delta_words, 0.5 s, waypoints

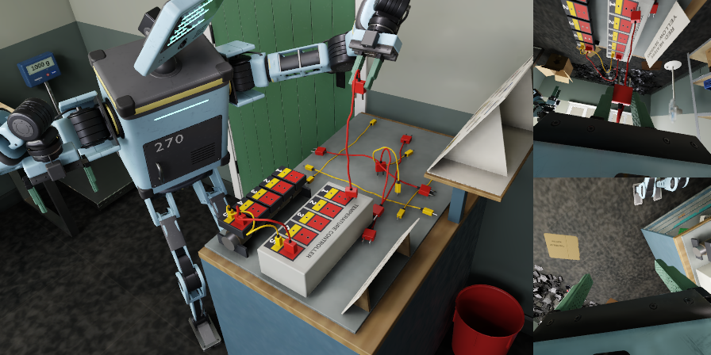R -536 626 823, 0 100 0, 85 0 52, 110. L 173 505 1013, -44 71 -55, 78 0 -63, 31. Base. Camera 936, -7 60 80, 99 11 0

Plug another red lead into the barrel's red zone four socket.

R right 0 L left 29 down 85 near 61 cw 1 close 13 B500500500
